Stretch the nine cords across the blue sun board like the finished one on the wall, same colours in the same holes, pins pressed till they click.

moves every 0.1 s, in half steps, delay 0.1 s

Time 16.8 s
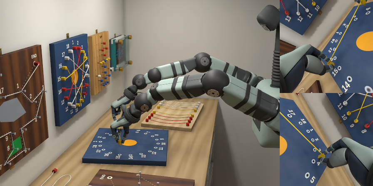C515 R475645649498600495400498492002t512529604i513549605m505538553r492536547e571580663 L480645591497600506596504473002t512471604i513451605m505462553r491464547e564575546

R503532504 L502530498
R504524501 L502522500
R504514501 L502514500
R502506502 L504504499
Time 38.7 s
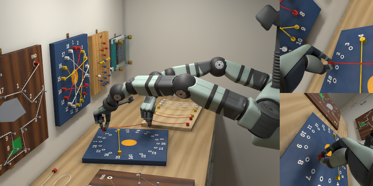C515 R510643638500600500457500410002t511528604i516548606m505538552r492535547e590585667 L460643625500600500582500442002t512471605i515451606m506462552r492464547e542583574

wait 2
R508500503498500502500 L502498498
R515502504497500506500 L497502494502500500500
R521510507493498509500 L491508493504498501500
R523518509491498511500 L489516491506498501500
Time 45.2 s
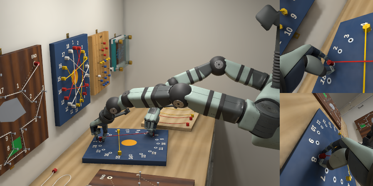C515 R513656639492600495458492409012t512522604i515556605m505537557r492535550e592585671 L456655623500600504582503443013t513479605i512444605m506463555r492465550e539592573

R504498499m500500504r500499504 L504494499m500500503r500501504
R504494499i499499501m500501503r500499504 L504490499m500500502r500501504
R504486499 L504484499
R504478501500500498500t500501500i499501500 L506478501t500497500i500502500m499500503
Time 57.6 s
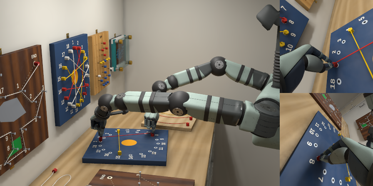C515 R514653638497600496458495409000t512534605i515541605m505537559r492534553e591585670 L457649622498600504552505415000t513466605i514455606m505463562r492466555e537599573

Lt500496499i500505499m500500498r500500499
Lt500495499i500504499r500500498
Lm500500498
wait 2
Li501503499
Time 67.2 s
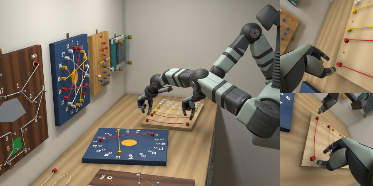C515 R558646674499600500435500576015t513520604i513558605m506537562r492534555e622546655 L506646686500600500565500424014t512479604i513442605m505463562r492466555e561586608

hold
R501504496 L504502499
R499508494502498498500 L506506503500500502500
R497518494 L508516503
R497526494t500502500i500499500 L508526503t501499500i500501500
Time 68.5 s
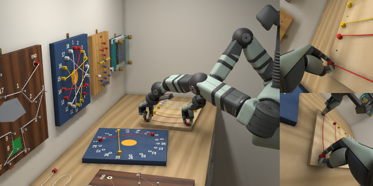C515 R557657673500600500434500575005t513526605i513549606m506537562r492534555e614552658 L507656688499600500565500424004t513473604i513450606m505463562r492466555e561591609

Rt501510497i501494497m500500499r500500499 Lt500497500i501504499
Rt501516496i502489496m500500497r500500497 Lt500491498i501509497m500500498r500500498
Rt501515496i502488496 Lt501486496i502514495m500500497
Rt501514496m500500497 Lt501486495r500500497
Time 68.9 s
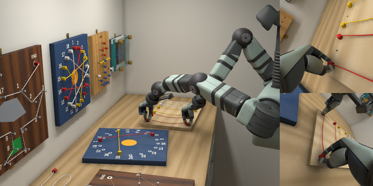C515 R557657673500600500434500575002t512528605i513549605m506537560r492534553e613552658 L507655688499600500565500424003t512472605i513452605m505463561r492466554e561591609

Rt501514495m500500497r500500498 Lm500500497
Ri502487495r500500498 Lt501486496r500500498
Rm500500497r500500498 Lm500500497r500500498
hold
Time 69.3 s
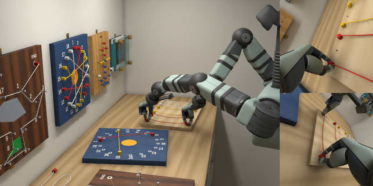C515 R557657673500600500434500575002t512528604i513549605m506537557r492534551e613552658 L507655688499600500565500424002t512472604i514451606m505463558r492466552e561591609

R502494498m500500498r500500498 L502494498i502514495m500500497r500500498
R502486498m500500498 L502486498
R502472498 L502474498t502486495m500500498r500500498
R502460498500498500500m500500498r500501498 L503462494502498500500
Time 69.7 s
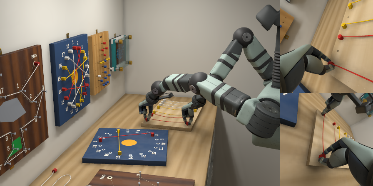C515 R557654673500600500434500575002t512529604i513549605m506537554r492534549e616550658 L507653688500600500565500424002t512472605i513451606m506463555r492466549e561589609

R499452494500496500500 L498454484i503515494m500499498r500499498
R497450490500492500500 L490452471500498500500
R490458485500486500500 L479462450500498500500
R483470480500478500500m500501499r499501500 L471474429500496500500
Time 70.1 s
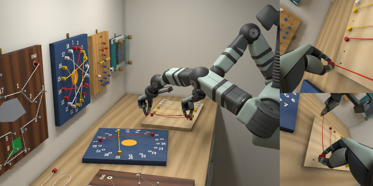C515 R556644671500600500430500571002t512529604i513549605m506537553r492535547e622546658 L505644682500600500567501426002t512472604i515452606m506462553r492465548e560582604

R477484477500474500500 L466486412500494500500r500499499
R470494474500470500500 L465492402500494500500e466466424
R468500474500468500500 L466496396500494500500
R464500474500468500500 L468498395500494500500
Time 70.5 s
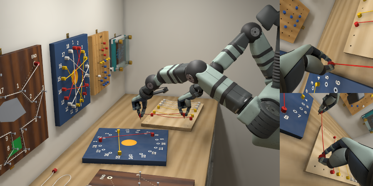C515 R550643666500600500416500555002t512529604i513549605m506538552r491536547e622547660 L497642663499600501570501429002t512472604i515452606m506462553r492464547e553573588

R460498475500470500500 L474498394500492500500
R456498475500470500500 L478500396500492500500
R454500474500468500500 L481498398498494500500
R450500474500468500500 L485498397498494500500
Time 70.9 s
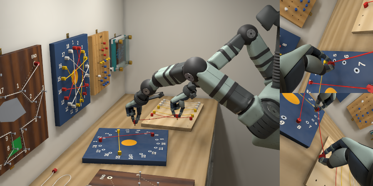C515 R540643661501600501406500534002t512529604i513549605m506538552r491536547e618549662 L492643641499600501573501432002t512472604i515452606m506462553r492464547e550567571

R446500473498468500500 L489498401500494500500
R444498471498468502500 L491500402500494500500
R441498467500470502500 L494498406500492500500
R437498466500470500500 L498498407500492500500e505498427
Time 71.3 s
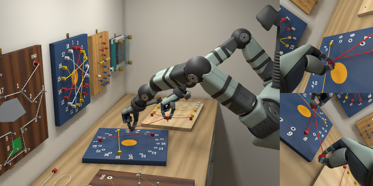C515 R528643655500600501401500512002t512529604i513549605m506538552r491536547e612555663 L489643620499600501577501436002t512472604i515452606m506462553r492464547e551564555

R435498464500468500500 L502498409500494500500
R433500462500468500500 L505500413498494498500
R434500460500470502500 L508498420498494498500
R439498464498474502500 L509498430498494500500
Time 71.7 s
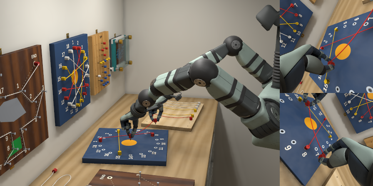C515 R513643647501600501401501489002t512529604i513549605m506538552r491536547e602563661 L489643601500600501580500440002t512472604i515452606m506462553r492464547e554564540

R452498470498480500500 L509498446
R467498480500486500500 L507498465500496500500
R483498490 L504498481
R496498497498498502500 L503498494
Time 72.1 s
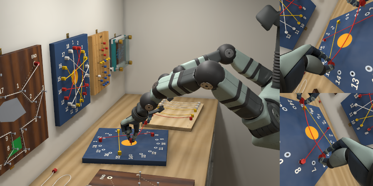C515 R505643642501600501402501479002t512529604i513549605m506538552r491536547e597570659 L490643593500600501581501442002t512472604i515452606m506462553r492464547e556564533

hold
hold
R502498502500500500500
hold
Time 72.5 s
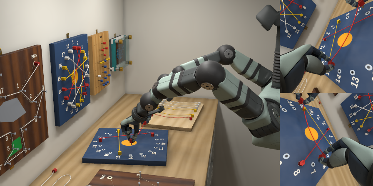C515 R505643642500600500402500478002t512529604i513549605m506538552r491536547e596570659 L490643593500600500581500442002t512472604i515452606m506462553r492464547e556564533

hold
hold
hold
R504498501
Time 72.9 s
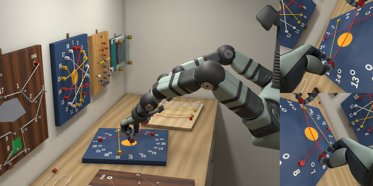C515 R505643642500600500402500478002t512529604i513549605m506538552r491536547e596570659 L490643593500600500581500442002t512472604i515452606m506462553r492464547e556564533

R504498503 L504498503
hold
R504498501
hold
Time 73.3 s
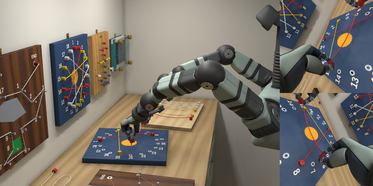C515 R505643642500600500402500478002t512529604i513549605m506538552r491536547e597570659 L491643593500600500581500442002t512472604i515452606m506462553r492464547e556564533

hold
R505498505498500502500 L501498496502500502500
R508502511495500505500 L503500490504500501500
R512510517491500505500 L502506484508500499500
R513518519491500507500 L501514480510500499500
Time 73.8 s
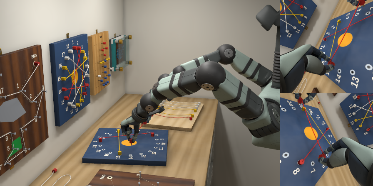C515 R505643643499600498402498478002t512529604i513549605m506538552r491536547e597570661 L490643592499600502581502442002t512472604i515452606m506462553r492464547e557564531

R508526517493500505500 L502522482
R506532511494500503500 L503528490504500501500
R505530505 L502526498
R504524501 L502520500
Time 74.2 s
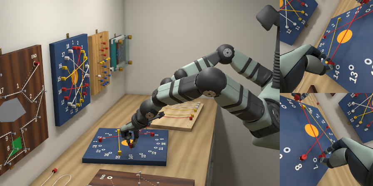C515 R507649646495600493403494478002t512529604i513549605m506538552r491536547e597572667 L490649589500600507581505442002t512472604i515452606m506462553r492464547e555569526

R502512502 L502510500
L504504499
hold
hold
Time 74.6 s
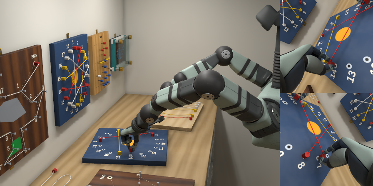C515 R507652646495600492403494478002t512529604i513549605m506538552r491536547e596573667 L490651589500600507581505442002t512472604i515452606m506462553r492464547e555570526

hold
R502500500t502515495 L502498500
Ri503486495 Lt502484495i501516494
R502502500 L502500498
R500502502 L500502498
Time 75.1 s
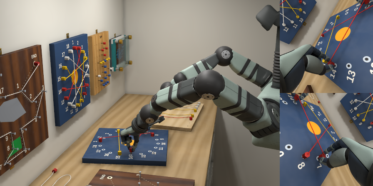C515 R506652646495600492403494479002t512529604i515549606m506538552r491536547e596573667 L490651589500600507581505442002t512471605i513451606m506462553r492464547e555570526

R498506502i501485494 L498506500t502485495
R498508502 L498508502
R500508502 L500508502
R502508502 L502506500
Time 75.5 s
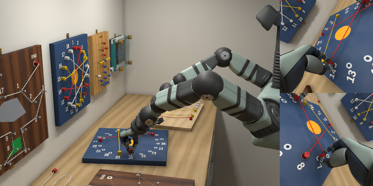C515 R506653646495600492403494479002t512529604i514549606m506538552r491536547e595574667 L490653589500600508581505442002t512471605i513451606m506462553r492464547e554571527

R504510501 L502506500
R504510501 L500508500
hold
hold
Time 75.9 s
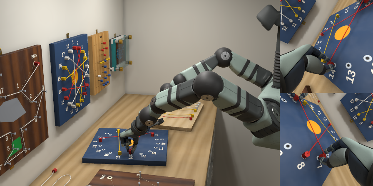C515 R506654646495600492403493479002t512529604i513549606m506538552r491536547e595575667 L490653589499600508581505442002t512471605i513451606m506462553r492464547e553571527

Lt501485495i503517493
hold
hold
L502502500
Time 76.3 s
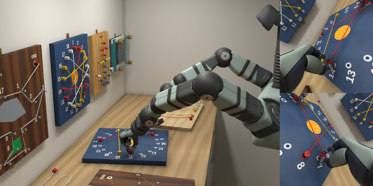C515 R506654646495600492403493479002t512529604i513549606m506538552r491536547e595575667 L490653589499600508581505442002t512471605i513452606m506462553r492464547e553571527

R504506501 L502498500
R504502501 L502494500
R504498499 L502490500
R504494499 L502486500t500485494
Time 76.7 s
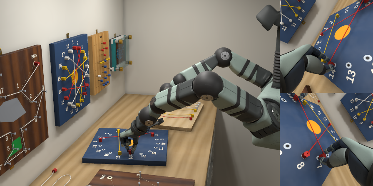C515 R506654646495600492403494479002t512529604i513549606m506538552r491536547e595575667 L489653589500600507581504442002t512472605i513452606m506462553r492464547e554571527

R504490501 L504484499
R504490501 L504488499
hold
hold
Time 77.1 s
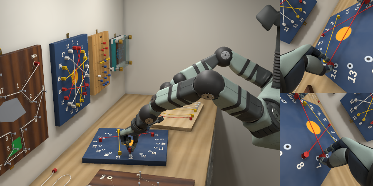C515 R506652646495600493403494478002t512529604i513549606m506538552r491536547e596574667 L490651588500600507581505442002t510472604i513452606m506462553r492464547e555570527

hold
hold
hold
L504496501
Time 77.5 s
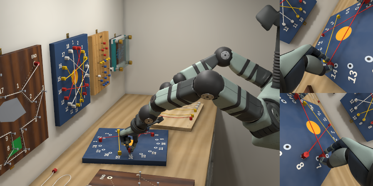C515 R506653646495600493403494478002t512529604i513549606m506538552r491536547e596574667 L489651588500600507581505442002t509471604i514452606m506462553r492464547e554570527

R504498501 Lt503486496
Rt502513496i502486495 L506498503
L508500503
L508498503i502515494
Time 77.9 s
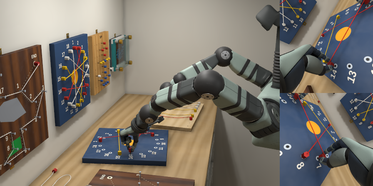C515 R506652646495600493403494478002t513529604i513549606m506538552r491536547e596574667 L490651589500600507581505442002t510472604i514452606m506462553r492464547e555570527

L506498501
R502502502 L502500502
R500504502 L500504502
R500506502 L498506502
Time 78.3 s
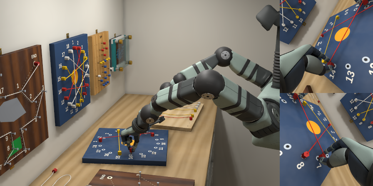C515 R506653647495600492403494479002t513529604i513549606m506538552r491536547e596574667 L491652589500600507581505442002t509472604i513452606m506462553r492464547e554570527

R500506502 L498506500
R502506502 L500506500
R504508499 L502506500
R504508499 L502506498
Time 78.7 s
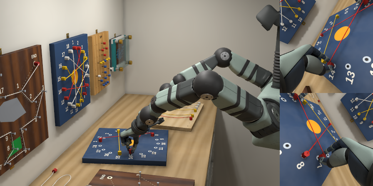C515 R506654647495600493403493479002t513529604i513549606m506538552r491536547e595575667 L490653589499600508581505442002t509472604i513452606m506462553r492464547e554570527

R504508501 L502506498
R504506501
hold
hold
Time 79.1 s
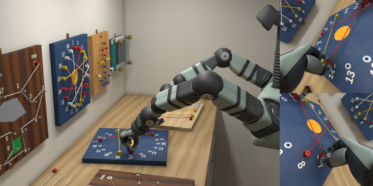C515 R506654647495600493403493478002t513529604i513549606m506538552r491536547e595575667 L490653589499600508581505442002t509472604i513452606m506462553r492464547e554571527

Rt501515495i503484494 Lt504483494i503516493
R504504499500502500500t501517494i503483493 L502504500500498498500t505482494i504518493
R504506499500508500500i503482492 L502506498500490498500
R504506499500518500500 L502506498500482500500i503518492
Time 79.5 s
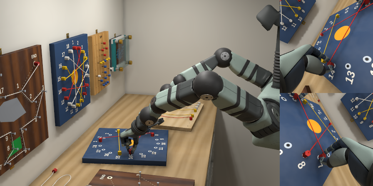C515 R506655647494600493402493481002t512529604i513549605m506538552r491536547e595575666 L490653589500600508583505444002t510472604i513452606m506462553r492464547e554571528

R504506501500526500500 L504504499498474500500e495498511
R504506499500528500500 L504504499498472500500
R504506499500520500500 L502504502500480500500
hold
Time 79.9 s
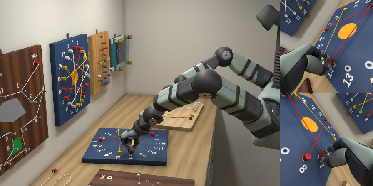C515 R506655646493600494400493497002t512529604i513549605m506538552r491536547e595573663 L490654589498600507591505459000t509471604i519454606m506462553r492464547e553570530

R502506502500494498500 L502502502500506498500t506482494
R502506502500482498500 L502502500500518498500t508482494
R502508502500472500500 L502504500500528500500
R504508501500464500500 L502504500500536500500
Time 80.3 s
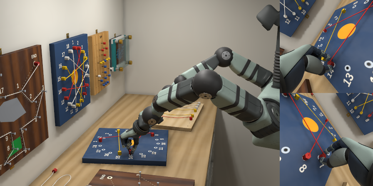C515 R506655646494600493401493487002t512529604i513549605m506538552r491536547e595574665 L490654589499600507586504450000t508470604i520454606m506462553r492464547e553571528

R502508502500462498500 L502504500500538500500t509483494i497517492
R502508502500464498500 L502504500500538500500
R502508502500470500500 L502504500500530500500t510482494
R504510501500478500500 L502506498500522500500
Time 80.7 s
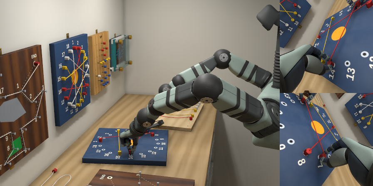C515 R506655647496600492407493465002t512529604i513549605m506538552r491536547e594577668 L490654589501600507573504431001t509471604i516453606m506462553r492464547e553573526

R504510501500494498500 L502506498500506500500
R504510501500510498500 L504506499500490500500
R504510501500524498500 L504506499500476498500
R504510501500530500500 L504506499500470498500
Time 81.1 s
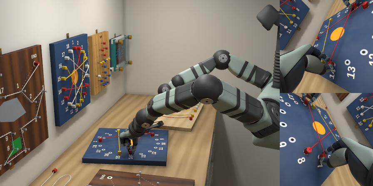C515 R506655647495600492406493467002t511529604i514549605m506538552r491536547e594577669 L490654589500600508574505433002t513472605i515453606m506462553r492464547e553573526

R504510499500524500500t504517494i503483493 L502506500498476500500
R504510499500514498500 L504506499498486500500
hold
hold
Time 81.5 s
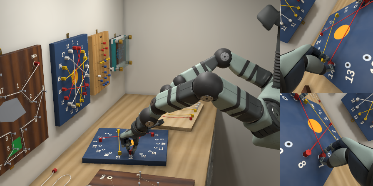C515 R506655647494600493403493479001t512530604i517549606m506538552r491536547e595576667 L490654589499600507582505442002t513472605i515453606m506462553r492464547e553572527

hold
R504508499t502509497i499490496 Lt503490497i500509497
Rt501500500i499500500 Lt499500500i500501500
Rt500499500i500501500 Lt500501500i500499500
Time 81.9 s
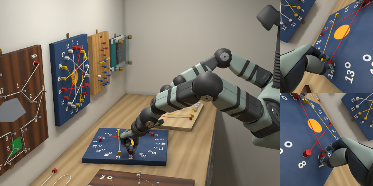C515 R506656647495600493403493478002t512529604i516550606m506538552r491536547e595576667 L490654589499600507582505442003t513472605i515451606m506462553r492464547e553572527

Lt500501500
Rt500499500i501500500 L502500502t500501500i500500499
Ri501501500 Lt500501500
Rt500494500i500504500 Lt500504500i500496500
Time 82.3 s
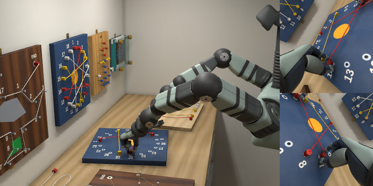C515 R506656647495600493403494478004t512528604i517552606m506538552r491536547e595576667 L490655589500600507582504442006t513474605i515450606m506462553r492464547e553572527

Rt500493500i499505499m500499504r500499504 Lt500505499i499493499m500501504r500501504
Rt500492500i497504499m500499505 Lt500503499i498494499m500502506r500502505
Rt501492501i497501500m500500505r501499504 Li498497500m500501507r500502506
Rm499500505r501499504 Lt500499500m500500505r500501505
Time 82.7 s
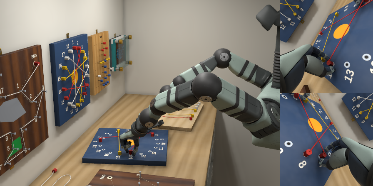C515 R506656647495600493403494479010t512524604i515556605m506537557r491535551e595576667 L490655589500600507582504442012t512478604i513444605m506464558r492466551e553572527

Rt500494501i498500500m499500505r500499504 Li499501500m500500502
R504500499i499500500 L502496500m500500502r500500502
R504498499t500495501m500500502r500500502 L502494500
R504490499m500500501 L502488500r500500501
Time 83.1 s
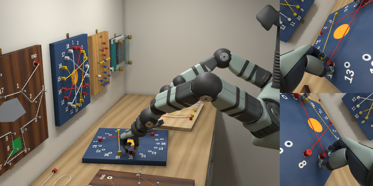C515 R506656647495600493403494478013t513521604i513556606m505537561r491534555e595575667 L490655589500600507582504442010t513477604i513444605m506464561r492466555e553571527

R504478499 L504480501
R504472499504500501500t500503500i500496500 L504476501498500502500t500497500i500503500m500500501
R502474498508500501500t500507500i500494500 L504478501495500505500t500495500i500504500
R502480498510500501500i500494500 L502484502493500505500i500504500
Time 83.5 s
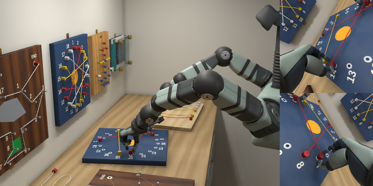C515 R506652646495600495403494478011t513522605i513553606m505537562r492534555e596573665 L490650589498600506582505442007t513475604i513446605m506464562r492466555e555569527

R500490500t500506500i501494500 L502492502494500503500t500496500i501505500
R500496500504500499500t500505500i501494500 L502496502496500503500t500496500i501505500
Rt500505500i501494500 L502498502t500496500i501505500
Rt500506500i501494499 Lt500496500i500505500
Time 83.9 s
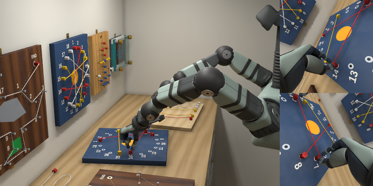C515 R506651646495600499403495478002t513528605i514547606m505537562r492534555e596572663 L490650589496600503581504442000t513470605i514451605m506464562r492466555e555568529

Rt500506500i500495499 Lt500496500i500505500
Rt500506499 Lt500495500i501505500
Rt500503499 Lt500495500
Rt500504499i501496499m500500499r500500499 Lt500497499i501504499m500500499r500500499
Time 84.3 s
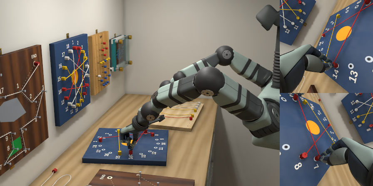C515 R506650646495600499403495478000t513533605i514543606m505537562r492534555e596572663 L490650589496600503581504442000t513466605i514456606m506464562r492466555e555568529

Rm500500498r500500498 Lt500496499i500505499m500500498r500500498
R502500502 L502500500
R502504502m500500498r500500498 L502504500t500495499
R502506502t500504499 L502506500m500500499r500500499
R502506502 L502508500
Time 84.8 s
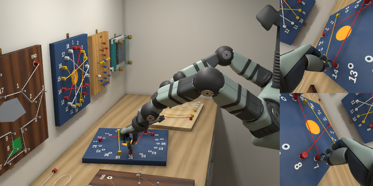C515 R505651646495600499403495478000t513533605i515542605m505537560r492534553e596572663 L490650589496600502581504442000t512466605i514457606m506464561r492466554e555568529

R502506502i500496499 L502508500i501505498m500500499
R504508501 L502508500
R502508502 L502510498500500500500
R502512502 L500514498
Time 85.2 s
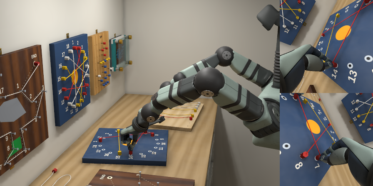C515 R506652647495600499403495478000t512534605i514542605m505537559r492534553e595573663 L490651589496600503581505442000t512465605i514456605m506464560r492466553e554569529

R503516504500502500500 L500518498500498500500r500500499
R503520504500506500500 L500520498500494498500
R502524502500514498500 L502524498500486498500
R502528500499524496500 L502528498498476498500
